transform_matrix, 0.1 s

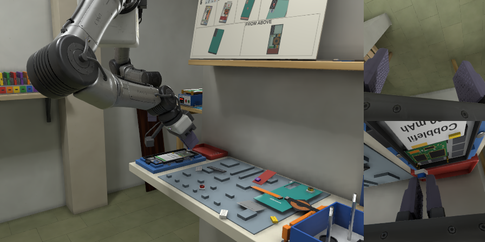R 255 -245 60, 57 24 -79, -39 92 0, 9. L 140 234 49, 0 0 -100, 0 100 0, 94. Base. Camera 122 -1128 314, 11 97 -21, 99 -11 1
right matrix: -0.726 -0.387 0.569 0.255 -0.305 0.922 0.239 -0.245 -0.617 0.000 -0.787 0.060; gripper: 0.009
left matrix: -1.000 0.000 0.000 0.140 0.000 1.000 0.000 0.234 0.000 0.000 -1.000 0.049; gripper: 0.094
base: 0.000 0.000 0.000

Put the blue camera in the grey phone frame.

right matrix: -0.742 -0.294 0.603 0.229 -0.228 0.956 0.184 -0.221 -0.631 -0.001 -0.776 0.058; gripper: 0.008
left matrix: -1.000 0.000 0.000 0.140 0.000 1.000 0.000 0.235 0.000 0.000 -1.000 0.049
